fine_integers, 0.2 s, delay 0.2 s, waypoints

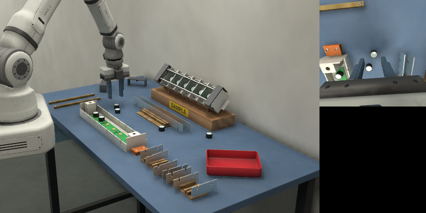R 468 303 61, 0 0 -100, 98 21 0, 41. Base. Camera 35 -1371 670, 33 87 -36, 94 -35 0
46772,30273,6145,19710,24444,8,4076,0,0,0

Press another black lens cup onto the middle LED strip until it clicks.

47067,30572,5586,19810,24390,56,4077,61,0,0
